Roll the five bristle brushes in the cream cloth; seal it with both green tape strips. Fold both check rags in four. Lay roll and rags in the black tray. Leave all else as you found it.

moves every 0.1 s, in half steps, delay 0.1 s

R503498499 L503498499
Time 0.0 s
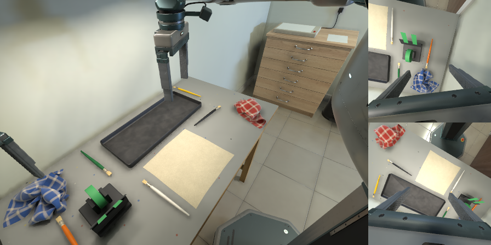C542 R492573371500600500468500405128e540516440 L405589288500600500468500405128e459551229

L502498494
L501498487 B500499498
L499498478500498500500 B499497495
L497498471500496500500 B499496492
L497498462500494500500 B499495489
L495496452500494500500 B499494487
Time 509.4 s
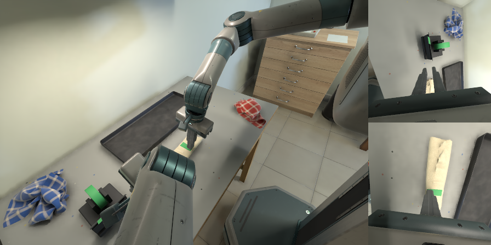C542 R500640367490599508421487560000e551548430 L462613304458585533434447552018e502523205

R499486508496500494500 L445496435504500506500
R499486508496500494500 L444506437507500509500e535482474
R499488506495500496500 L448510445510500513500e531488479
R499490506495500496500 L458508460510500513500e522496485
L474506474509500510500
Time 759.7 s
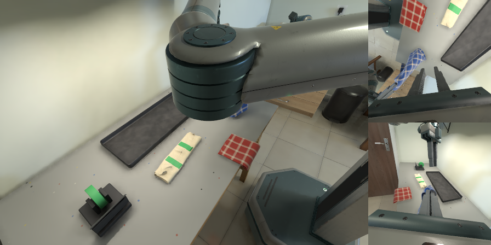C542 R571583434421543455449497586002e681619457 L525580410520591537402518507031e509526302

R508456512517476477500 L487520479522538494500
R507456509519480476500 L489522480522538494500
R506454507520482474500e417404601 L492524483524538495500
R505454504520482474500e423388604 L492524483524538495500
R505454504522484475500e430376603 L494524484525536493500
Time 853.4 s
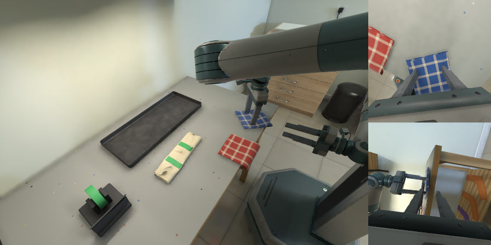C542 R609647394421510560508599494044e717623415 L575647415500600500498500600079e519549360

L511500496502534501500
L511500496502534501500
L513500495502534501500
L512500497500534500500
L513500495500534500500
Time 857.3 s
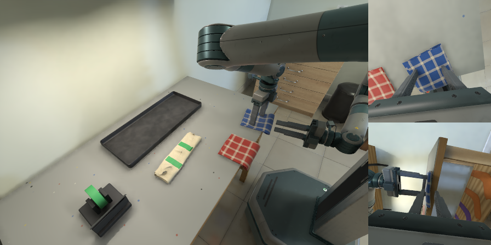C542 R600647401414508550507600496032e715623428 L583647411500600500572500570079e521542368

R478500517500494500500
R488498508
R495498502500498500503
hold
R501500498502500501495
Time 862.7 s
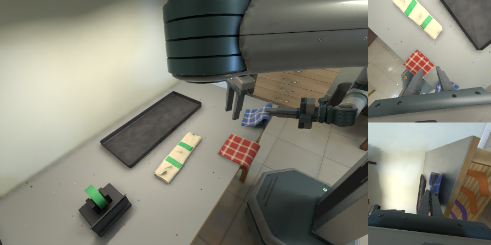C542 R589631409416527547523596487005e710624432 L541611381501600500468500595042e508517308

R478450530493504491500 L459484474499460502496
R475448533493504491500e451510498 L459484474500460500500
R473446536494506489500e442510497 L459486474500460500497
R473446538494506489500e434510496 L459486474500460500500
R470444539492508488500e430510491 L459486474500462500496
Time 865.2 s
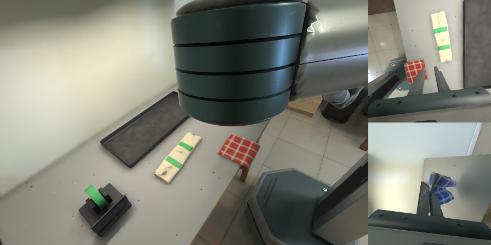C542 R576608425426545550538589475005e684627428 L523606369500600501420500561031e512516288

hold
hold
B500503500
B501511500
B503524500
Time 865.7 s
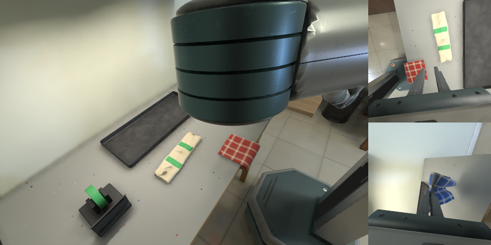C542 R576608425426545550537589475005e683627428 L522606369500600501420500561031e512516288

B504536500
B505547501
B506555501
L502500496 B508561500
B508564500
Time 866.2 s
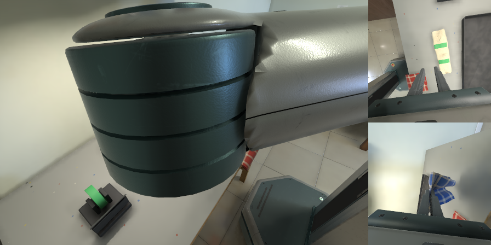C542 R560608408426545550538589475005e670627414 L507606352500600501420500560031e499516273

B507565500
B507563500
B507558500
B506550501
L505496504 B504540501
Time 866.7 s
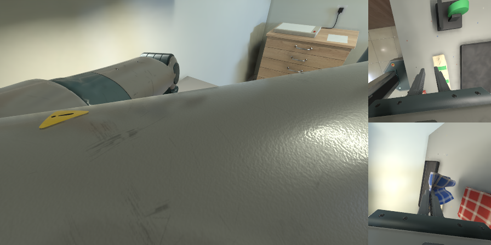C542 R537608385426545550538589475005e647627391 L485606329501600501420500560031e476516250

B503529500
B502517500
hold
hold
hold
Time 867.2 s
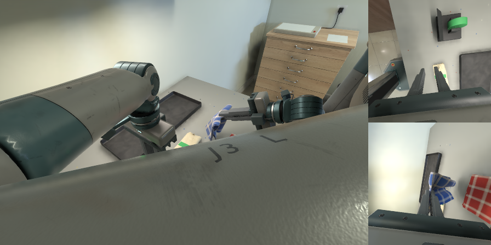C542 R530608377426545550538589475005e639627381 L477606321500600501420500560031e467516240

hold
hold
hold
hold
hold
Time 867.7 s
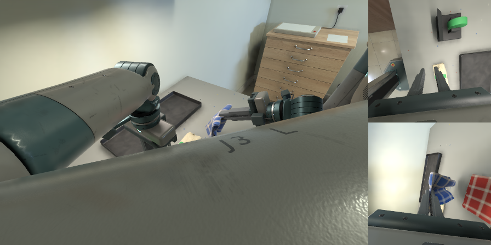C542 R530608377426545550538589475005e638627381 L477606321500600501420500560031e467516240

hold
hold
hold
hold
hold
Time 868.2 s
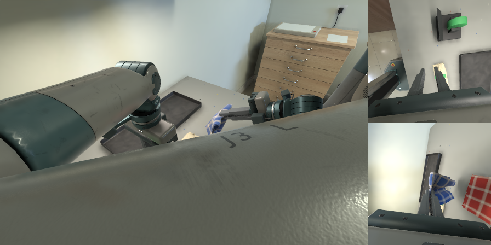C542 R530608377426545550538589475005e638627381 L478606321500600501420500560031e467516240

hold
hold
hold
hold
hold
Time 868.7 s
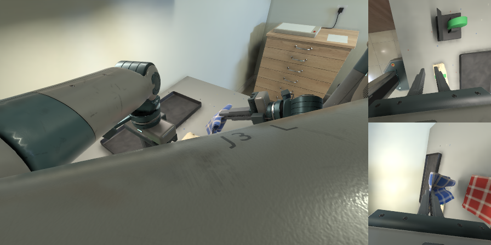C542 R531608377426545550538589475005e638627381 L478606321500600501420500560031e467516240

hold
R496498509498500499500
R489496521497500497500
R475494544496502494500
R462492562494502493500
R452492575493502491500
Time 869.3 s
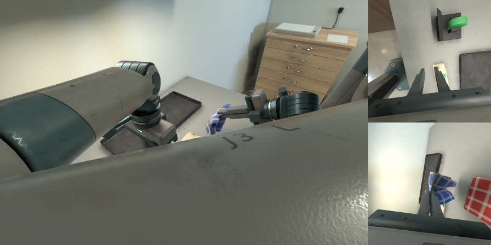C542 R528608380427547550539588474005e636627383 L478606321500600501420500560031e467516240

R450494581491502490500
R449494583491502490500
R447494582491502490500 L503498499
R447494582491502490500
R445496581491502490500
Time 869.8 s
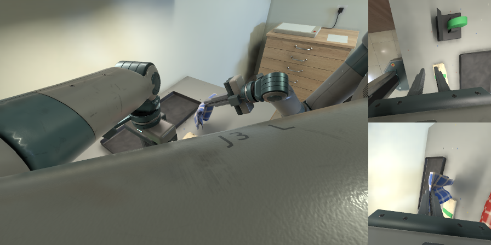C542 R517607397432555548545583468005e623623392 L478606321500600501420500560031e467516240

R445496581493502491500
R445496581493502491500
R445496581493502491500
R444498580491502490500
R442498579491500490500
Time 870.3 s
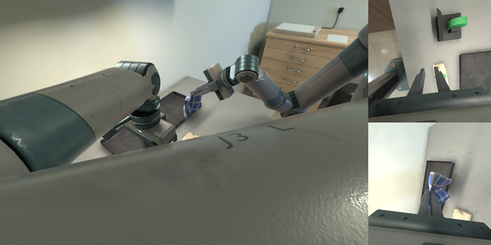C542 R504607415437563546551578463005e610617402 L478606321500600501420500560031e467516240

R443500578491500492500
R444500578492502492500
R444502578492502492500
R443500578493502491500
R441502577493502491500
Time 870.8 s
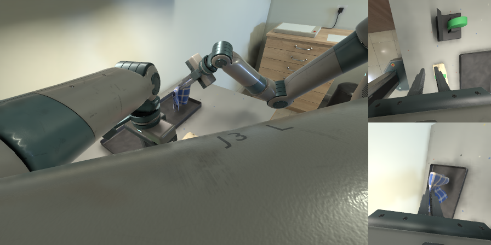C542 R490607432443570542556571458005e598609411 L478606321500600501420500560031e467516240

R441502577493502491500
R441502577493502491500
R441504577491502490500
R441504577492502492500
R442504573492502492500
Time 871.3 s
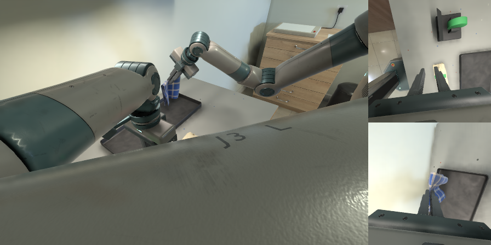C542 R476609448450577539561564453005e585597418 L477606321500600501420500560031e467516240

R447504568494500493500
R457502553496500494500
R473502538497500497500
R487500520
hold
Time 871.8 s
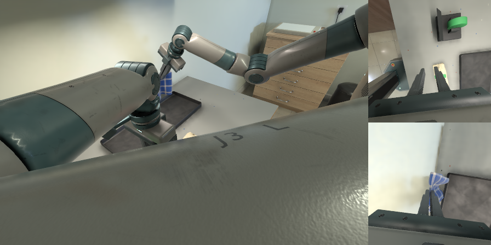C542 R464610462454582535564558450005e574584422 L477606321500600501420500560031e467516240

R502496501500500500500
R503498499
hold
hold
hold
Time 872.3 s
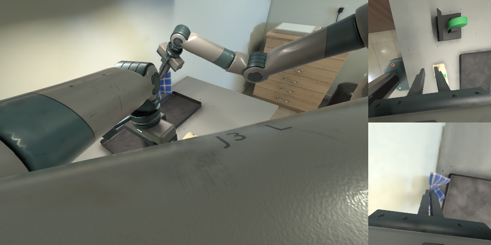C542 R463610463455582535564558450005e573583422 L478606321500600501420500560031e467516240

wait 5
R500498504
R495500507
R488502512
R483506514
R482514516
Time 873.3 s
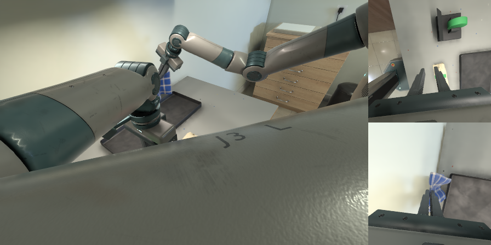C542 R462611464455582535565557450005e572582422 L478606321500600501420500560031e467516240

R486522513
R496530505
R505532498501500503500
R516532489
R521528487503500503500
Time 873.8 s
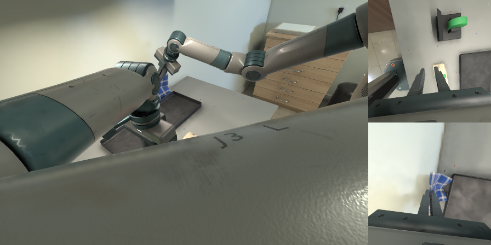C542 R460617465454582535564558450005e571581422 L477606321500600501420500560031e467516240

R523526486503500503500
R524524484503500503500
R525522482
R526522481501500503500
R526522481501500503500
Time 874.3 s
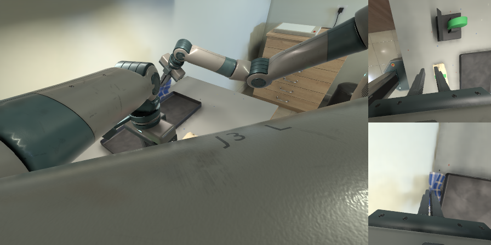C542 R464622462453580537563560451005e577589420 L478606321500600501420500560031e467516240

R526520481503500503500
R528520481
R528520481
R528520481501500503500
R528520480
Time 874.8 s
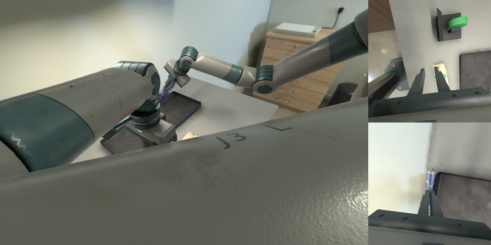C542 R469627458451578538562562452005e583596418 L478606321500600501420500560031e467516240

R528520480501500503500
R528518480
R528516481502500501500
R527516483502500501500
R522512485
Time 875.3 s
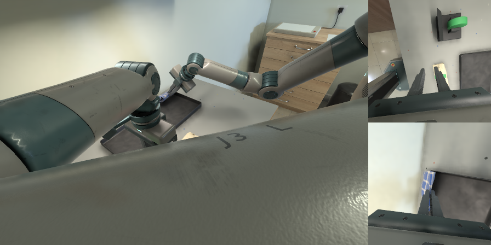C542 R475632454450577539561564452005e590602416 L478606321500600501420500560031e467516240

R516510489
hold
hold
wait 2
R505498498501500503500
R509500495504500506500
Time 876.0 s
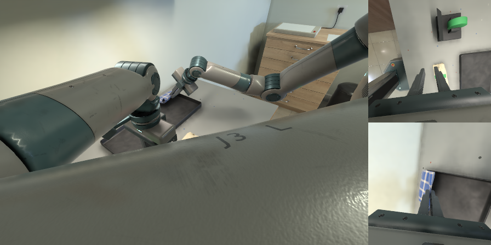C542 R477634452450577539561564453005e593604415 L477606321500600501420500560031e467516240

R512502492507500509500e523522482
R516504489510500513500e532528477
R517506486512500514500e537532475
R520508485513500516500e542530479
R521508483513500516500
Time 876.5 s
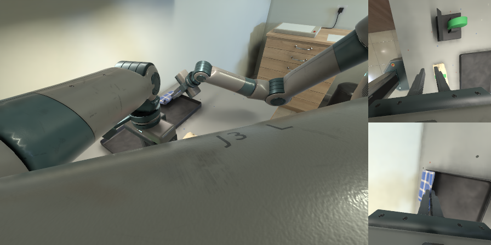C542 R479634450445571543556570456005e599609412 L478606321500600501420500560031e467516240

R520506485511500516500
R522508483512500514500
R522510485510500511500
R522510483509500510500
R521510483
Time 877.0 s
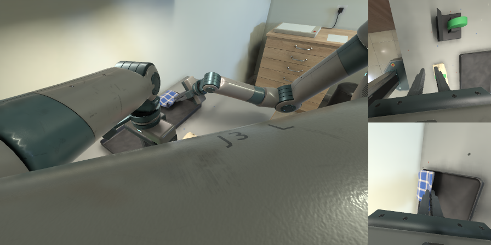C542 R483637447438561549548579462005e608615407 L478606321500600501420500560031e467516240

R521512483502500505500
R521514483
R522516483
R522516485
R522516485
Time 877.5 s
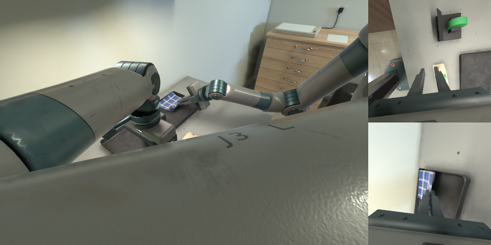C542 R488640443435558550545582464005e615618404 L478606321500600501420500560031e467516240

R519516486501500498500
R516512489
R512510492
R508506497498500499500
hold
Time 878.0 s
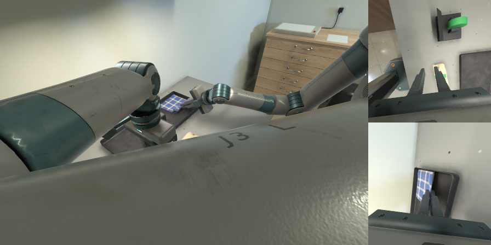C542 R491643441436558550546581464005e618620402 L478606321500600501420500560031e467516240

R504498502
hold
hold
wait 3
R502496501500502500514
R500496500500502500503
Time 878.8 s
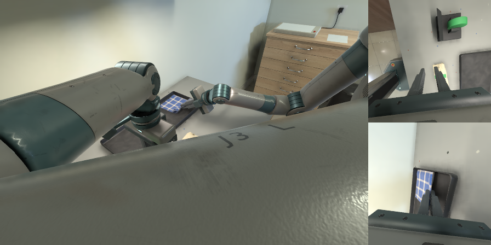C542 R491644440436559550546581464005e618620402 L478606321500600501420500560031e467516240

R503502499500500500494
R502502501500500500500
hold
R501496503
hold
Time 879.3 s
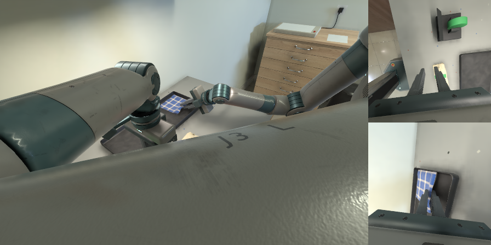C542 R491643441436559550546581464011e618620402 L477606321500600501420500560031e467516240

hold
R503498499500500500505
hold
hold
hold
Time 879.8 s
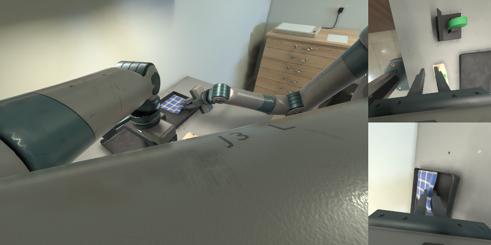C542 R491643441436558550546581464015e618620402 L478606321500600501420500560031e467516240

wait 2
R506498496
R509498493500500500503
R516496487498500499503
R522496483498500499495
R528492481
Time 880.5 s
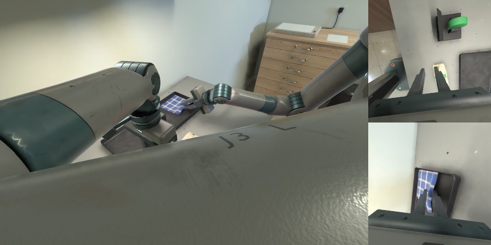C542 R493642439436559550546581464018e618620401 L478606321500600501420500560031e467516240

R528486481
R528480481
R523476482502498501503
R523474482
R521474481501500503500
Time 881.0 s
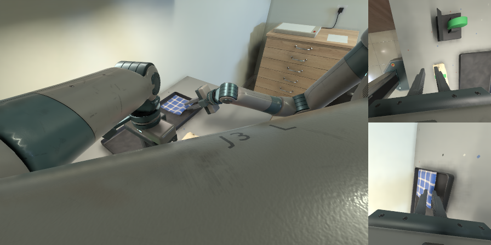C542 R498639435436559550546581464015e623621400 L478606321500600501420500560031e467516240

R519474480501500503500
R519474480503500503503
R518472479503500503500
R520474478503500503500
R518474477503500503500
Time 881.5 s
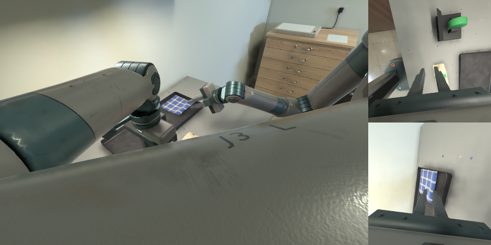C542 R502634431435557551545582465018e626622398 L478606321500600501420500560031e467516240

R518474477503500503503
R518472479504500506500
R519474480
R519474480504500506500
R518474479503502503503
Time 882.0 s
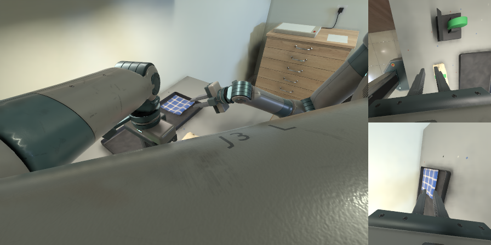C542 R506629426433554552542584467021e630624396 L478606321500600501420500560031e467516240

R518474479505502504500
R516476478503500503500
R515482485503500503500
R511486490
hold
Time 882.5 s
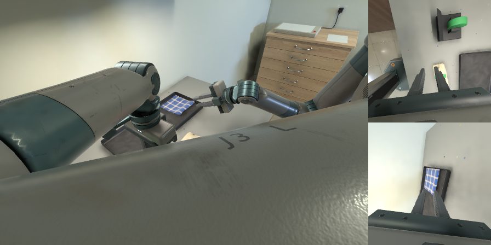C542 R509624422432551553540586469024e632625393 L478606321500600501420500560031e467516240

hold
hold
R510498491501500503504
R520498478503500503503
R539500456506498507500
R556502437507498509500
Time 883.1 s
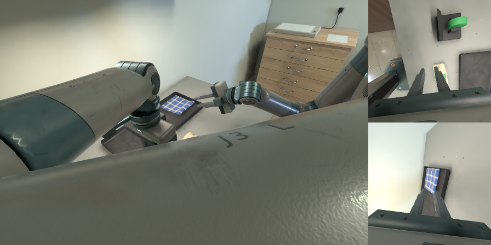C542 R510623420432549554539587469027e634625391 L477606321500600501420500560031e467516240

R568504423508498512500
R572504418510498513504
R573506416512498514500
R573506416512498514500
R574508414510498513500
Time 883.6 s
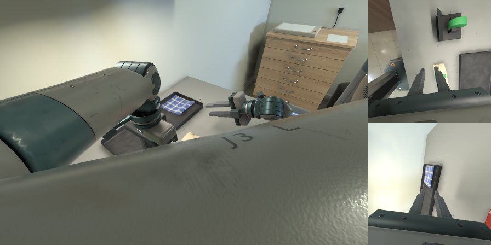C542 R524624405427540555532592476031e652627379 L478606321500600501420500560031e467516240

R574508414510498513505
R576508415510498513500e597478442
R576510415510498513500
R575512417510496513500
R573514416510496513504
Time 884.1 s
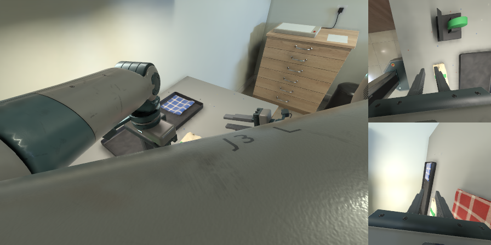C542 R540626387423529557524596483036e674623365 L478606321500600501420500560031e467516240

R575516417510498513500e579464464
R575520417508498512500
R575524421508498512500
R571524426507498509500
R551518448506498507500e523490518
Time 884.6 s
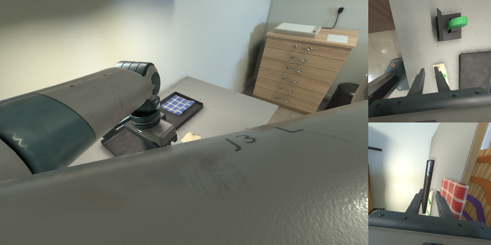C542 R556630369420519557515598489040e691615358 L478606321500600501420500560031e467516240

R526508474503500503505e494508545
Re474520565
Re467520566
R502500501500500500500e466520564
R519512482503500503500e479510543
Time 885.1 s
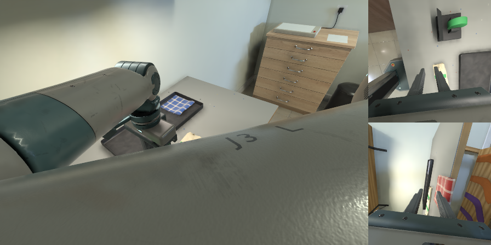C542 R563633362419515557512599491045e691615366 L477606321500600501420500560031e467516240

R540528458506498507500e492504523
R548552449507498509500e483508523
R539572460507500509503e460518533
R519574480e450522531
R506560496503500503496
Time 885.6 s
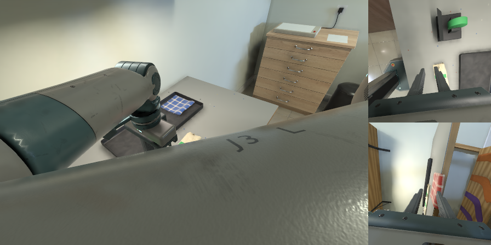C542 R570640355418509556507600495048e686618374 L478606321500600501420500560031e467516240

R500536500
hold
hold
hold
R502500501
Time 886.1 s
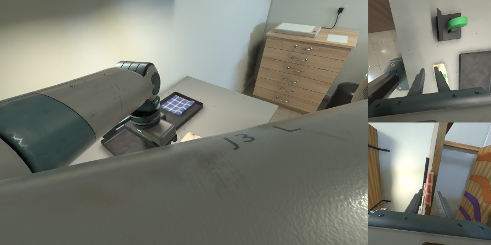C542 R570648354418507556506600496044e681620376 L478606321500600501420500560031e467516240

hold
hold
R497500503
R491500507499500502496
R480498515
R472498520500500500497
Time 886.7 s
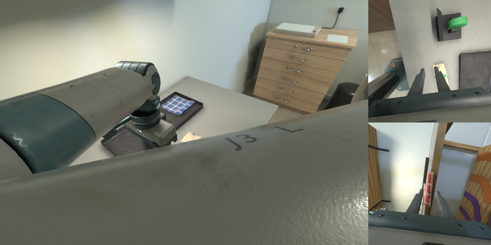C542 R569649355418507556505600496040e681620376 L478606321500600501420500560031e467516240

R465496526
R465498526
R471498522
R481498514
hold
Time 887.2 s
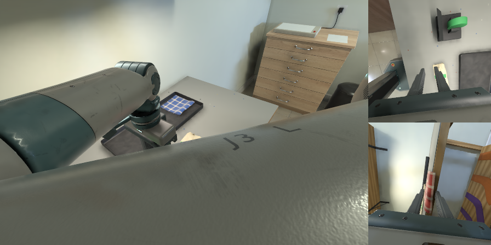C542 R561649360418507556506600496037e677621378 L477606321500600501420500560031e467516240

R498498504499500502503
hold
hold
R502500501500500500496
hold
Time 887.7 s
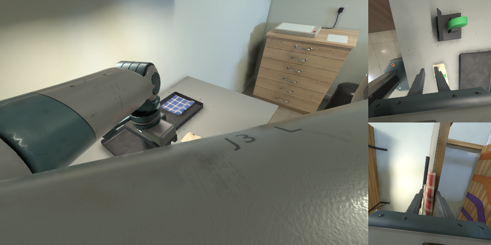C542 R561648361418507556505600496039e676622378 L478606321500600501420500560031e467516240

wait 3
R502496501
R502496501500500500492
R502494501
R503494499500500500493
R502494501
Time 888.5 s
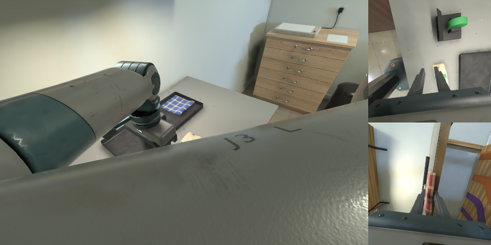C542 R561648361418507556506600496028e676622378 L478606321500600501420500560031e467516240

R502494501500500500494
R502494501
hold
hold
hold
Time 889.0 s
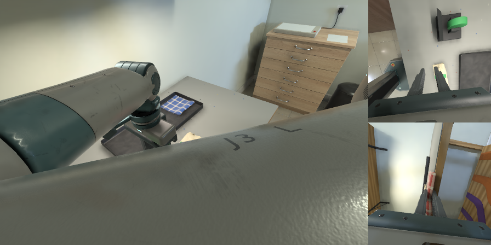C542 R560647361418507556506600496015e677621378 L478606321500600501420500560031e467516240

R502498501500500500492
R502498501500500500492
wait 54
R502500501
hold
hold
hold
R502498501
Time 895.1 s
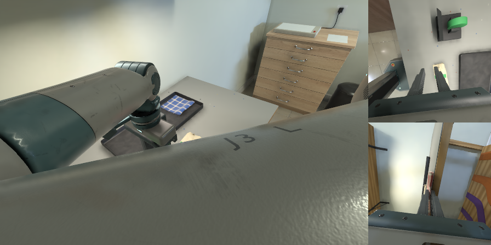C542 R560647361418507556506600496007e677621378 L478606321500600501420500560031e467516240

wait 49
R500490500498500499500
R499480502496500494500
R495464507492500488500
R490450509487500484500e508496501
R483436514486500483500e502498501
